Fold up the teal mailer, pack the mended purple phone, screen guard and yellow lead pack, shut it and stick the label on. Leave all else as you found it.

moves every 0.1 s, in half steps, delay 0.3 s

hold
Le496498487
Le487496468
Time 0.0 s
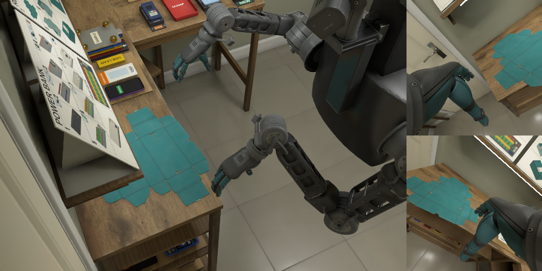C552 R492782530501600500410501457096t515488623i521606624m504606625r487607622e587768576 L521786425500600500590499543096t515512623i521394624m504394625r487393622e603799403

Le481494457
hold
Le493498487
hold
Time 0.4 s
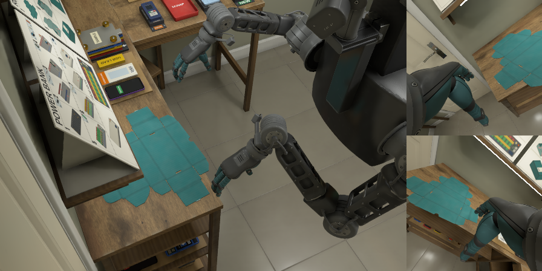C552 R492782530501600500410501457096t515488623i521606624m504606625r487607622e587768576 L521786425500600500590500543096t515512623i521394624m504394625r487393622e602798400

hold
hold
B500498500
B500489500
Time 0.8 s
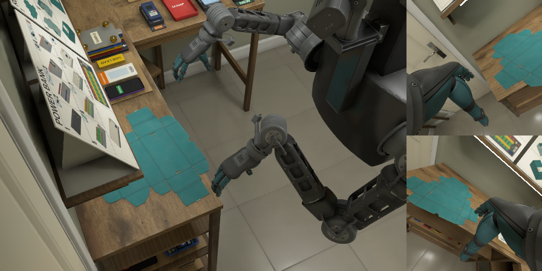C552 R492782530501600500410501457096t515488623i521606624m504606625r487607622e587768576 L521786425500600500590500543096t515512623i521394624m504394625r487393622e600798396

B500476500
B500463500
B500452500
B500444501
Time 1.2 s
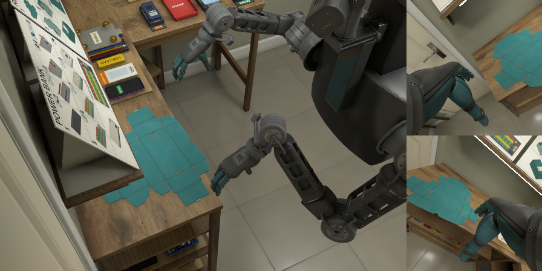C552 R491782532501600500410501457096t515488623i521606624m504606625r487607622e586768577 L521786427501600500590499543096t515512623i521394624m504394625r487393622e599798398

B500439501
B500437500
B500438500
B500443501
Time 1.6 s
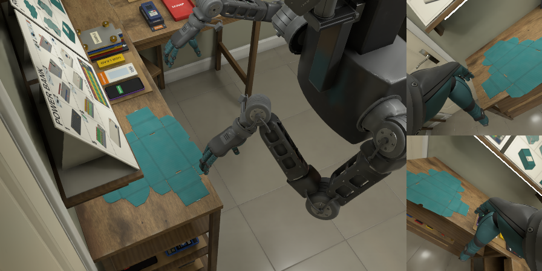C552 R481782552501600500410501457096t515488623i521606624m504606625r487607622e578768595 L511786447500600500590499543096t515512623i521394624m504394625r487393622e591798415

B500450501
B500459500
B500471500
B500484500
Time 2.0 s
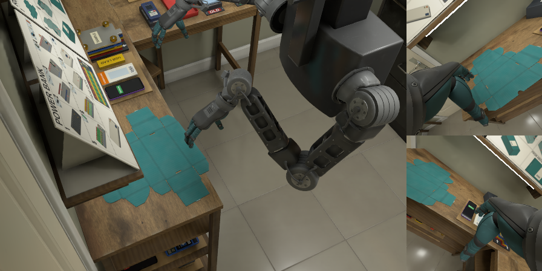C552 R469781576500600501410501457096t515488623i521606624m504606625r487607622e566768619 L499786471500600501590499543096t515512623i521394624m504394625r487393622e579798439

hold
hold
hold
hold
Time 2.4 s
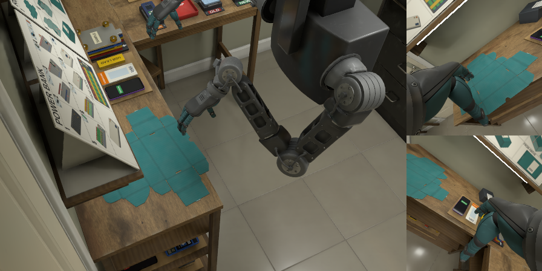C552 R465781586501600500410501457096t515488623i521606624m504606625r487607622e560768631 L495786481500600500590499543096t515512623i521394624m504394625r487393622e573798452

hold
hold
hold
Lt503498501i500498499
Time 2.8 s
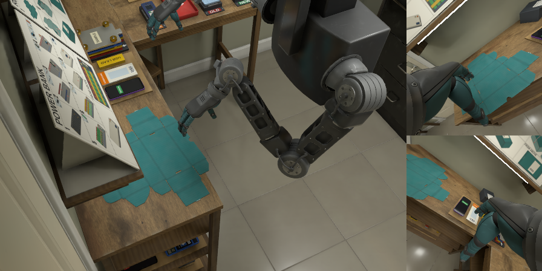C552 R465781585501600500410501457096t515488623i521606624m504606625r487607622e560768631 L495786480500600500590499543096t515512623i521394624m504394625r487393622e574798451

Lt530479502i501490496m500493499r500498499
Lt555449491i503474485m500482496r499488496
Lt553423470i505467477m500469490r497480491
Lt518414455i504473478m500469485r496469480
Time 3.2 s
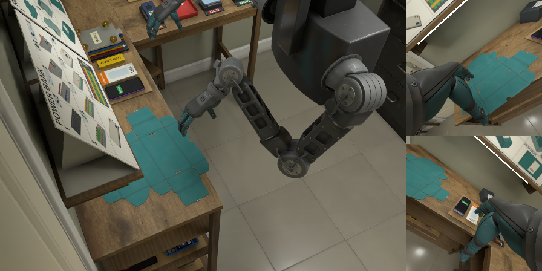C552 R465782585501600500410501457096t515488623i521606624m504606625r487607622e560768631 L495786480500600500590499543096t518510624i521394624m504393625r487393622e574798451

Lt488435461i503483483m501475482r496477483
Li501494493m501486488r498487489
Lt486487494i501498497m500493493r499494494
Lt492495499i500499499m500497497
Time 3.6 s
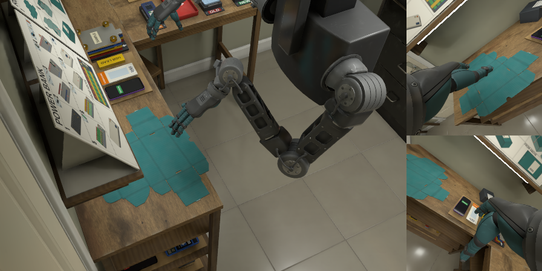C552 R465782585501600500410501457096t515488623i521606624m504606625r487607622e560768631 L495786480500600500590499543046t577420588i526360602m504358612r484364607e574798451

Rt504502501i500502499 Li500499499
Rt531521502i501510496m500507499r500502499 Lt497498499i500499499
Rt555551491i503526485m500518496r499512496 Li500499498
Rt553577470i505533477m500531489r497520491
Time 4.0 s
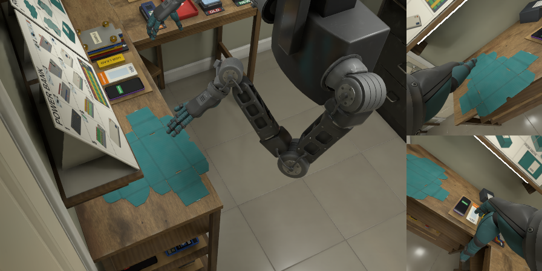C552 R465782585501600500410501457096t515488623i521606624m504606625r487607622e560768631 L495786480500600500590499543030t558398576i526358599m504347602r482355598e574798451

Rt517586455i504527478m500531485r496531480 Li500499499
Rt488565462i503517483m501522486 Li500500499
Rt480535479i501506493m501512490r498513489 Lt501500499i500499499
Rt486513492i501502497m500508492r499506494 Li500499498
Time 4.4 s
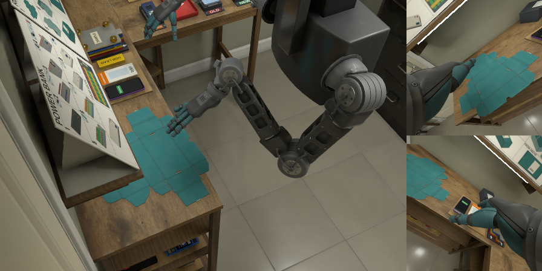C552 R465782585501600500410501457066t578552606i525633608m504633618r485624615e560768631 L495786480500600500590499543029t556396575i526359600m504347602r482355598e574798451

Rt491505498i500500499 Lt500500499
R500514483499498501500i500501499m500503497 L499512499500504503500t499500500i501498497e507502481
R498544451496496507500i500501499 L496538493497510509500i501497497e524506446
R496568424493494513500 L494558486496514513500e547510434
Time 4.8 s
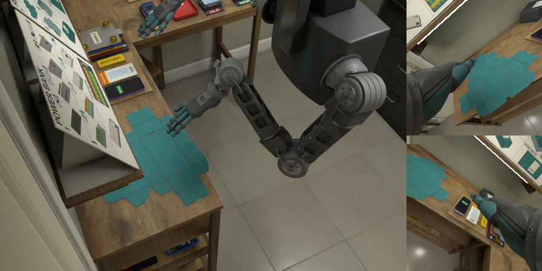C552 R465782585501600500410501457029t559602575i526641600m504651604r483644599e560768631 L495786480500600500590499543029t556396574i526358599m504347602r482355598e574798451

R498576412492492514500i500502497 L494566483496516516500e558510442
R497574414492492514500i500501498 L494568489496516516500i500499498
R494572417492492514500i500501499 L491566492496516516500
R494572417489492514500i500500499 L491566489496516516500i500501500e559504465
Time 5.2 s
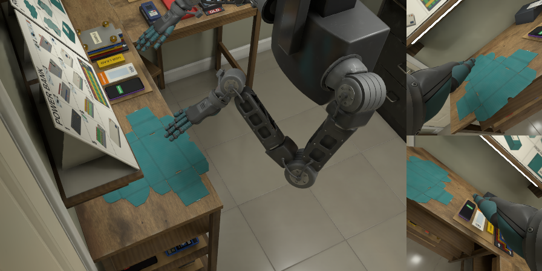C552 R464792573494600497411494454029t555603575i526642599m504653602r483645598e562771629 L494795478493600498593507536030t555396574i527356597m504347602r482355598e579799443

R496574415490492513500i500501499 L491566486496516516500i500501501e560502469
R496576415492492514500i501502497 L494566486496516516500
R494574417492494514500 L493566487496518516500
R494574417492494514500i500502497 L490566487496518516500
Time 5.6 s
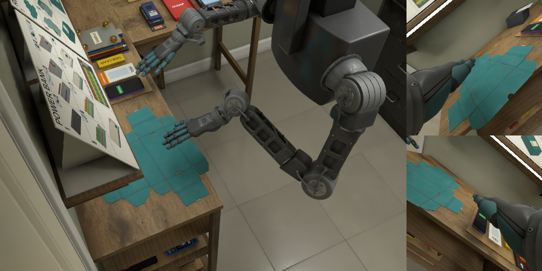C552 R462808554485598490416482450029t555603575i526641600m504653602r483645598e563777623 L491810476482598497595518524030t555396574i527357596m504347602r482355598e591800433

R494574417492492514500i500503497 L491566486496516516500
R496560432492492511500 L496554490499512513500
R499530466 L497528497
Ri500501498 L497506500500502503500
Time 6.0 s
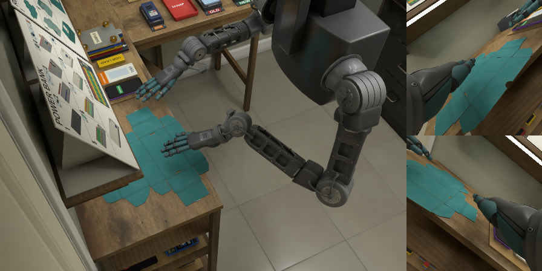C552 R460824535475595483421470447029t555603575i526641600m504653602r483645598e564787612 L489824473470595497595530511029t555396574i527357597m505347602r482355598e601799426

hold
Ri500499500
Ri500499501
hold
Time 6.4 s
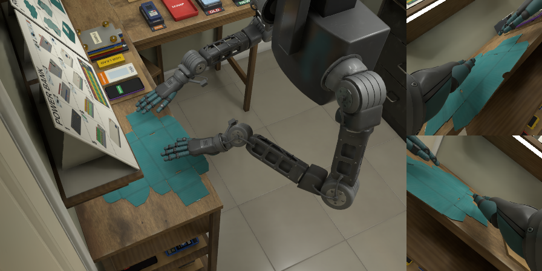C552 R460830529472594480423466446030t555603575i527644596m504653602r483645598e564791606 L488829472466594497594534507029t555396574i527357597m504347602r482355598e604798424

hold
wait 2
R496536499 L500536500
R493568499 L499570501e504504510
R496566499 L500570503
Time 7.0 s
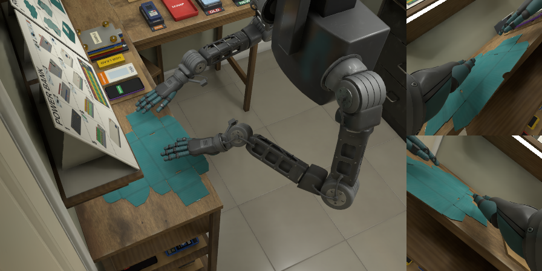C552 R460830529472594480423466446030t555603575i527643597m504653602r483645598e564791606 L488829472466594497594534507029t555396574i527357597m504347602r482355598e604798424

R499544499 L500546500
R500522500 L500524500
R503510497 L503510497
R508508486501498499500m500498503 L514506486500498497500m500502503r500501501
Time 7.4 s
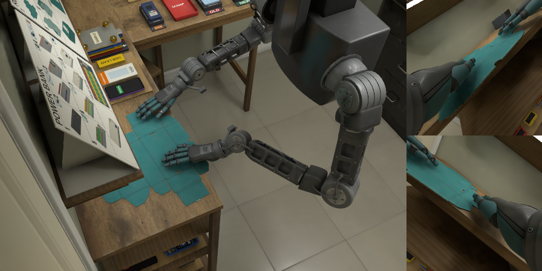C552 R459840528472594480423466446030t555603575i527643597m504653602r483645598e563792605 L488840472466594497594534507029t555396574i527357597m504347602r482355598e605799425

R514506469503496497500r500498502 L524504473501494496500m500503504
R523506453503494497500i501498502m500497504 L536504460501492496500i499502503
R527506443501492496500i501498503m501498502 L542504451500492497500m499504504r500502502
R530506437501490496500r500498503 L549504447500490497500m499504504
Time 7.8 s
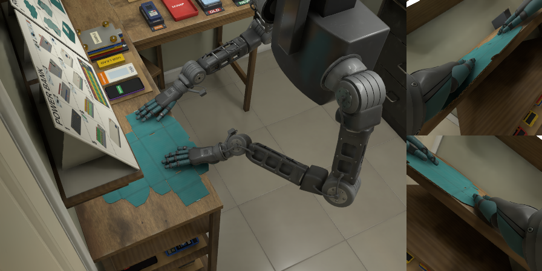C552 R459842527471593479424464446031t555603575i526645595m504655600r482646596e563792604 L489842472464593497593536507031t555396574i527355595m505344599r483354596e607799426

R530506434503488497500m501498503 L550504445500490497500m498504504r500502502e545480468
R533506431503488497500i501498502m501496505r501497503 L551504444499490496500m498504505r499502502e543476467
R533506429504488496500m501496504r501498502 L550504440501488496500i499501501r499502502e545474471
R533508429504488496500m501497503r501498502 L551506441501488496500m499504505r500502502e546474472
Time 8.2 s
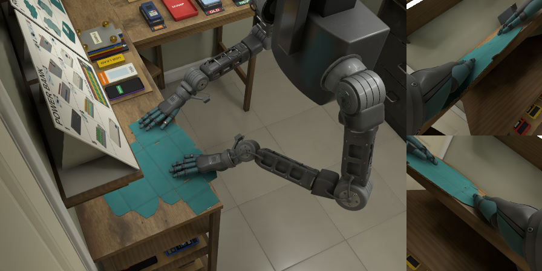C552 R463842516472593477427464442032t555603575i526645595m504655599r482646596e564795598 L496842462464593496593536512031t555396574i527356596m505345600r483354596e616796422

R533508431503490497500i501497503m502496504r502498503 L550506442500488497500i499502502r500502503
R533508434503490497500m502495505r502497503e483510478 L549506447500490497500r500503503
R531508441504490496500m502495505 L544506451501490496500i499503503r500502503
R526510450504490496500i502498503m502495505e476506488 L537504458501492496500
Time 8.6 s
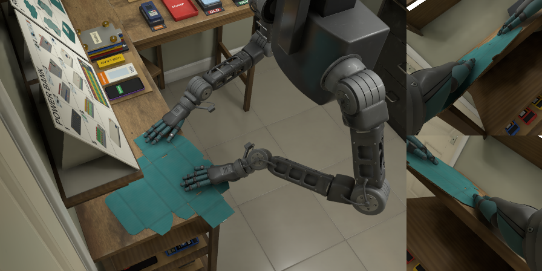C552 R468842502473593476432464436031t555603575i526644596m504655600r481645597e563798590 L506842451465593493591536519031t555396574i527356596m505345601r482355597e625791415

R523510459503492494500i502498503m502495506r502498503e473506493 L533506465501492496500m498505505
R517510477m502495506r502497504e476504499 L522506480r500501501
R510510493i501498502r501498503
Ri501499501
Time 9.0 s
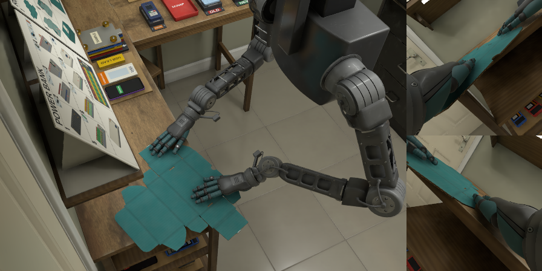C552 R473841489474593473436463433030t555603575i527643597m504653601r482644597e561800586 L514842440465593491590536524030t555396574i526357597m505346601r482355598e634785411

Ri501499501 L506506497
Ri501498502r501499501 Lr500502502
Lm499505505
R507504498i500498502 L506498497
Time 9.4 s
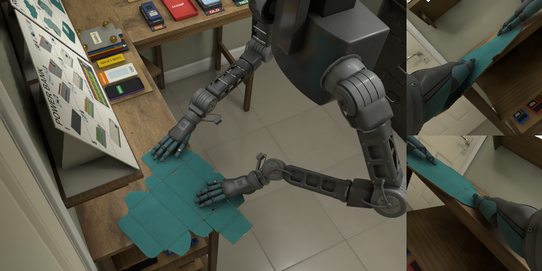C552 R475841486475593472437463432030t555603575i527644597m505654601r483645598e559800586 L516842438465593490590536526030t555396574i526357597m504346601r482355598e635784410

R511470494m501495506r501498502 L506464497r500501501
R518438487 L497426492504496493500m499505505
R533446471i500501500m500500501r499500500e501502490 L468416469517488486500i501499499m500499500r500499499e455486457
R546478455i500501499m499503496r499501498e504502487 L437430447529480475500i501498498m501496497
R556496445i500501499m499503496e505502483 L420442434536474468500m501496496r500499499
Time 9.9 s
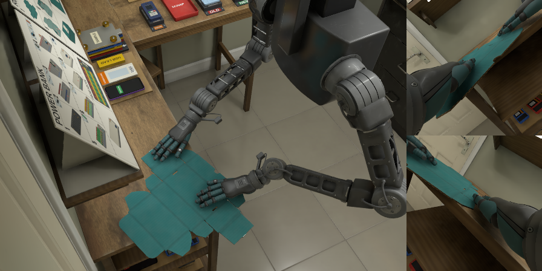C552 R476839485476593473437464432028t555603575i527642598m505651605r483644599e559800586 L517839438466594490590535527027t555396574i526358599m504350605r482357599e636783409

R563500444501502499500m499500499r500501499e505502480 L417448431540474467500
R564502445m500499500e502504480 L418450429543474467500
R563502444m500504495e498504479 L421452427545474471500
R561502442e495504476 L442462425546476489500
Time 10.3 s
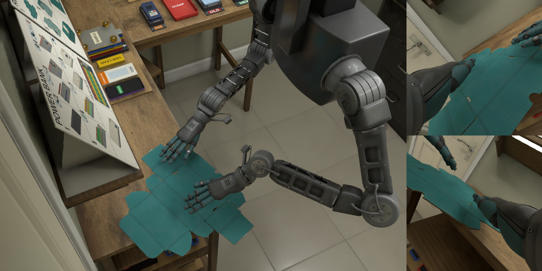C552 R485832477477594474436465431028t555603575i527643598m505650606r483644598e560801583 L506824428483598504589514543029t555396574i527357597m504347603r482356598e621782400

R563502444500502500500e491506475 L470476421548480510500
R567504445e487506473 L503496425546484527500
R567504445e484506471 L517504433542486540500e578510514
R561500445m500499500e487504465 L523508439536486546500
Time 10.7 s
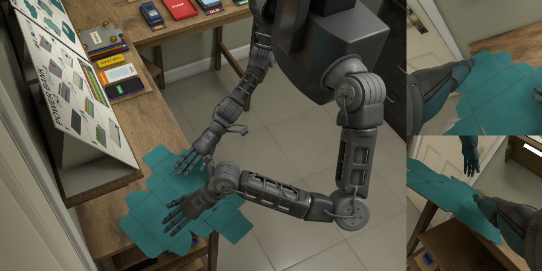C552 R498832465477594475435466432028t555603575i527643597m504650607r483645597e561802578 L490814414497594535579481558029t555396574i527357597m504347602r482355598e601782398

R557500449500502500500m500503496e506502459 L524512443535486547500
R539502465 L526512442535486547500
L526514442536486546500
R500500500 L523514442536486546500e503546566
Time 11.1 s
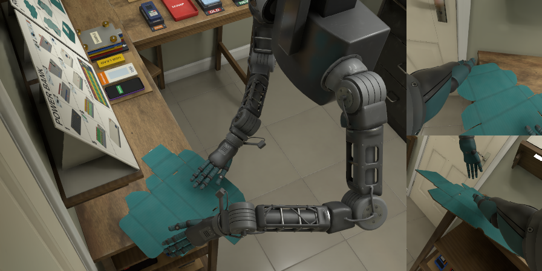C552 R512832452476594475435466432028t555603575i527643597m504649607r483645598e558803571 L491813400470574561578482560029t555396574i527357597m504347602r482355598e614783399

L522514446535486547500
L523514447535488547500
L522514449533488546500
L511508466522492532500
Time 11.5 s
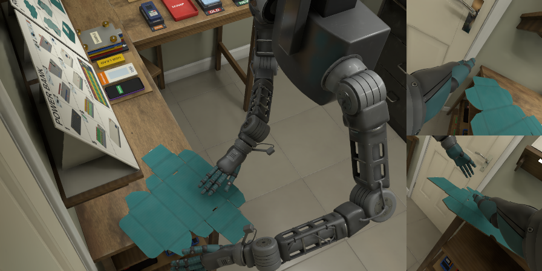C552 R517832448476594476434466433028t555603575i527643597m504650606r483645598e560803567 L495814386443540571576492565029t555396574i527357597m504347602r482355598e621789410

hold
hold
hold
hold
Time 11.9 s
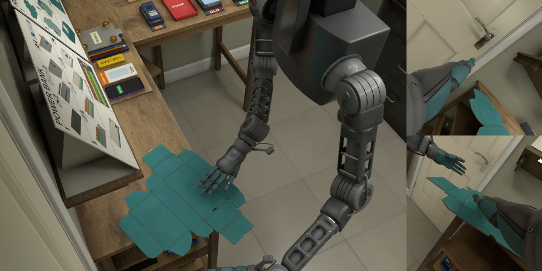C552 R517832448476594476434466433028t555603575i527643597m504650606r483645598e560803567 L499816377430504571571500570029t555396574i527357597m504347602r482355598e611797422

hold
hold
hold
hold
Lt503501500
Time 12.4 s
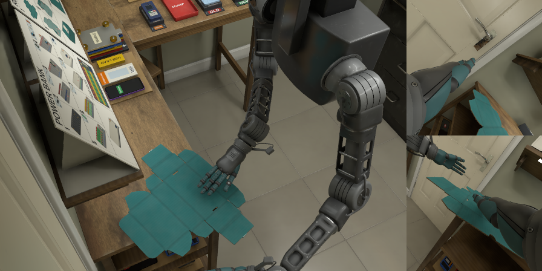C552 R517832448476594476434466433028t555603575i527643597m504650606r483645598e560803567 L499816377430503571571500570029t555396574i527357597m504347602r482355598e611797422

Lt523518508i498503503m500502502
Lt530550524i496508507m500509505r502503502
Lt511582537i495509507m500515505r503507504
Lt469599532i496509506m500515502r504511505
Lt437589510i498506503m500512500r503507503
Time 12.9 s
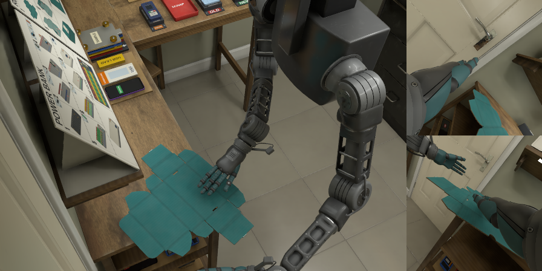C552 R517832448476594476434466433028t555603575i527643597m504650606r483645598e560803567 L499816377430503571571500570037t570406579i526359599m504348604r482356598e611797422

Rm500499500 Lt446553497r502504501
Rm500503496 Lt469526490i500501501r501503501
Lt488511492
Lt496506494
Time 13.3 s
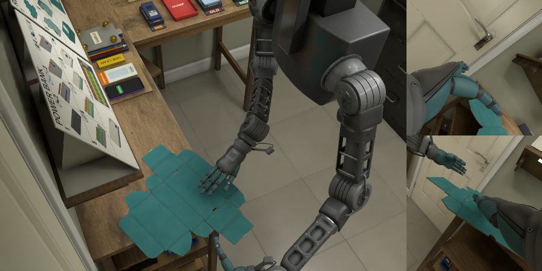C552 R517832448476594476434466433028t555603575i527643597m504650606r483645598e560803567 L499816377430504571571500570096t536520616i521370606m504368608r487367604e611797422

Lt497502497
R500506500 L496520504t499493506i500511509m500511509r500511509
R501522499 L488564513t499488509i500513510m500513510r500512510
R503534497 L478590526t500489508i500514510m499513509r500512509
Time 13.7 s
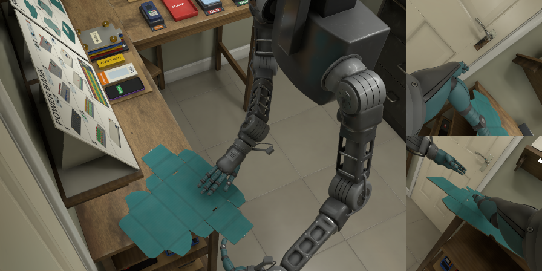C552 R517832448476594476434466433028t555603575i527643597m504650607r483645598e560803567 L499816377430503571571500570096t516536607i521370607m504369608r488369604e611797422

R501534499 L467584537t500492505i500513508m499512508r500512508
R503534497 L458558543t500495503i500511507m500511507r500512507
R501536496 L451528550t500496502i500505503m500505503r500505503
R503534497m500501498 L447508555t500496502i500504502m500504502r500504502
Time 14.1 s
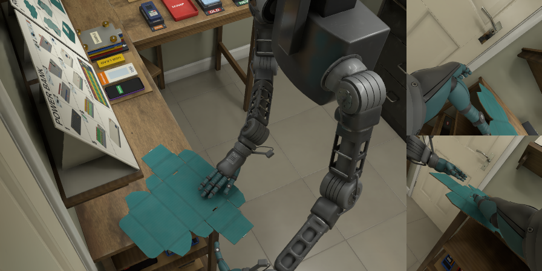C552 R517837447476594476434466433028t555603575i527643597m504650606r483645598e560803567 L495829381430503571571500570096t515525616i521384618m504383619r488382615e605798424

Ri500500499m501499500 L449500556t500494503
Rm502496504 L458490543t500495503m501500500e496504513
Rt499501500i500497503r500497503 L478468520500500497500t500497500i500504501m500502500e518500495
Ri500498503m502495504r500497504 L497452503496500493500t500487503i500514504m500508502r500509500e538500487
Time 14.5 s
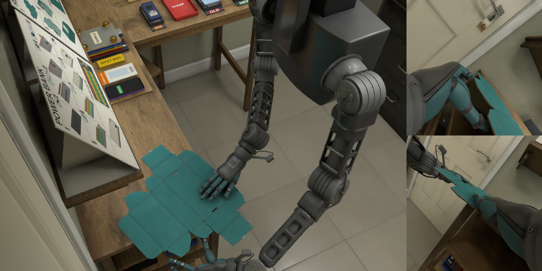C552 R517842446474593473435462434032t555603575i527646594m503656599r482647595e561803566 L485835392430503571571500570096t515519619i521395624m504392624r488392621e597800429

Rt500501500r500496504 L507448507487500488500t501484503i500514503m500509502
Ri500497504m502496503r500496505 L513446515481500482500t503484503i500505501m500506501r500497500
Rt501500500i500495506m502494506 L519450524480500478500t504491502i500497499m500501500
Rt501499500m503491509r501493508 L525458532478500476500t507512499i500482495m500493499
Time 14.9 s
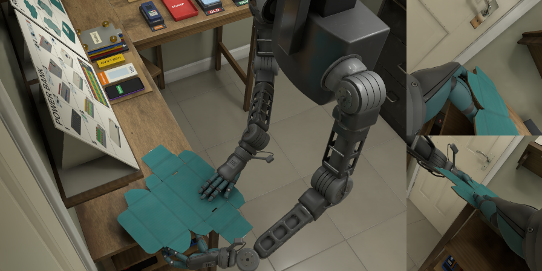C552 R517842446473592473435462434033t555604574i527647593m503657597r482648594e561803566 L481828396430508571571500570093t511509622i521406628m504397626r488398621e599800430

Rt499500500i500494507m503490511r501493508 L529470539477500475500t510519498
Rt497501500i501494507m504492510r501493508 L532484547477500478500t511523497
Rt494502500i501494507m504492510 L535498553477500481500t513521495
Rt498501500i501494507m504493510r501494507 L535506547480500486500t513519494e542488502
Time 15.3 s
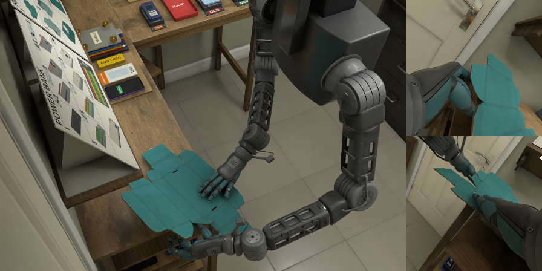C552 R517841446472592472435460435034t557603574i526647593m503657595r481648593e561803567 L485819400433531568571501570082t508497624i520404627m504396626r488393621e615797422

Rt502499500i500494507m502494508r501494507 L529512533483500492500t510515494e531496514
Rr501494507 L523518522484500496500t505513494e523502522
Ri499494507m501493507r500494507 L519522518486498497500t500510496e517506522
L516526515486498497500t497508497e515506522
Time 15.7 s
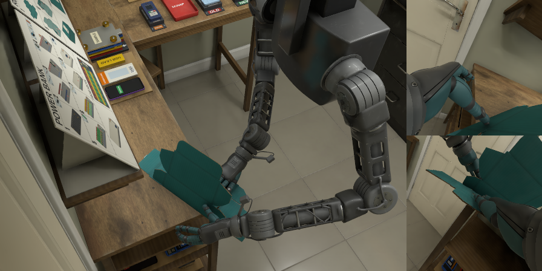C552 R518842446473592472435461435029t553605574i527644596m506655600r483646596e562803567 L492819409438549561572505570096t520513623i520399626m504394625r488392621e627791416

Rm501493507 L516532518486500497500t494507497e510508524
Rm501495506 L504526510497500497500t489508497e500504508
Rm501495506 L484502488518502498500t489510496e480494472
Ri500496505r501495505 L465486464530502501500t486511496
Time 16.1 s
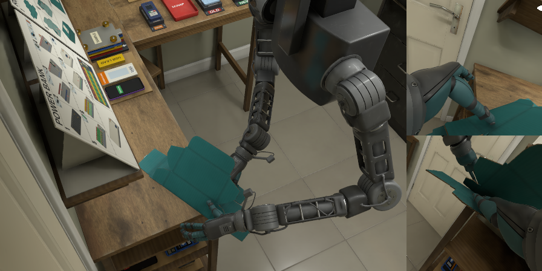C552 R517841446472592471435460435029t555604574i526643598m505653602r482644598e562803567 L495821411437555555571511570096t530514622i520399626m504394625r488392621e631791420

Rr501495505 L452486440526500505500t486507497
Ri500496504 L468496427514500505500t488502499
Ri499495505m500493507 L508500419t491497501
Ri499496504 L546502411497498500500t499493503
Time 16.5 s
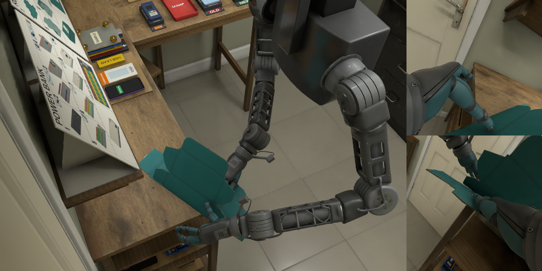C552 R518841446472592472436460435030t555604574i527644597m505654601r482645598e561803567 L490819407438547563572501570096t521521620i520399626m504394625r488392621e627790415

L565504410t503493503
R500502506m500494507r501496504 L570498436490508499500t504495502
R500462506i500497503 L572488486475526500500
R517448517506506497500i500498501e511498505 L577480521462538499500
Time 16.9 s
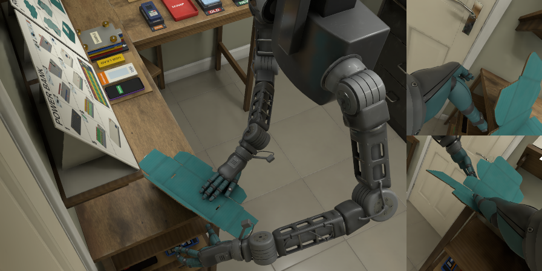C552 R518841446472592471436460435029t555604574i526643598m505653602r482644598e561803567 L493819389437544564571500570096t512517621i520398625m504394625r488392621e624787408

R550470537496516504500i500502497m499501499r500503498e549490530 L578480537456542499500
R577506558492524509500i500505495m499505494r499504496e573482548 L579480540455544498500
R586522566490526513500m500505494r499503496e569476552 L579480540455544498500
R575536561488522519500i500504495m500504496r500500499e540480547 L566480538456544499500
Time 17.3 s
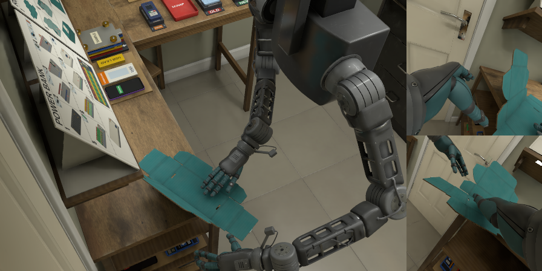C552 R520834449472592474433462436023t555604574i526637604m505647609r483640602e562803567 L510816386450557565584513553096t515513622i520398625m504394625r488392621e633783407

R558560550483514523500i501503496r500499500 L547484540456544499500
R537562536485508521500r500503496 L529488542456544499500
R517534519 L514492544456544499500
L502494544456542499500
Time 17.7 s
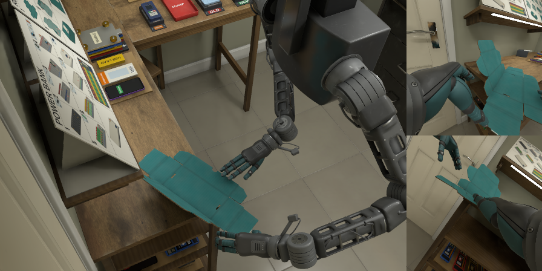C552 R536840462457586472428449453028t555604574i526641600m504654602r483641602e575798578 L526813394470578554595525517096t515513622i520398625m504394625r488392621e644775405

Ri500503496 L495494545456542499500
L487496548455542501500
L480498553456542499500
L467502560459540499500e446502467
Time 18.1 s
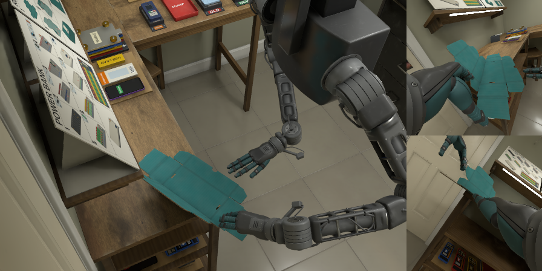C552 R539846465450581469432441457029t555604574i527641600m504654602r483642602e573798580 L530812403485593532594524477096t515513622i520398625m504394625r488392621e646768400

L445506569465534499500e421538485
L422510575472526501500e400564503
L408512575483518500500e387572519
L404516574489512500500e385570530
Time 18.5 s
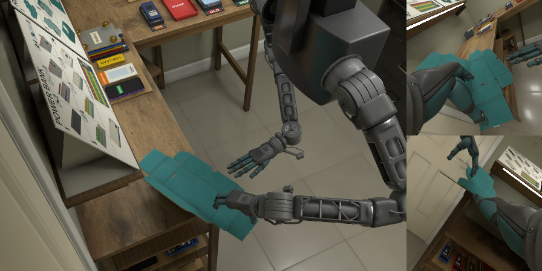C552 R539846465450581469431441457029t555604574i526641600m504654602r483642601e573798580 L524812414491599505582510444096t515513622i520398625m504394625r488392621e638765392

L404516574490508502500
L423512559493506502500
L460504530
hold
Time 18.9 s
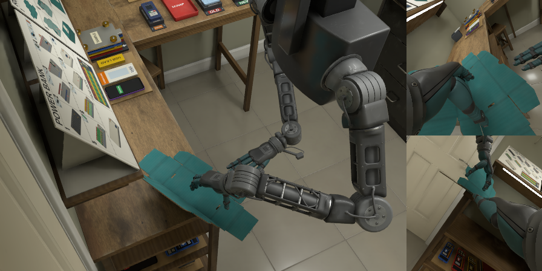C552 R539846465450581469431441457029t555604574i526641600m504654602r483642601e573798580 L504815430491599492574502433096t515513622i520398625m504394625r488392621e615779395

hold
hold
hold
hold
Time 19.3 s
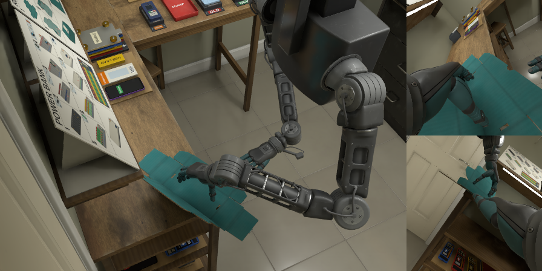C552 R539846465450581469431441457029t555604574i526641600m504654602r483642601e573798580 L497816436490599490573500431096t515513622i520398625m504394625r488392621e602784400

hold
hold
hold
hold
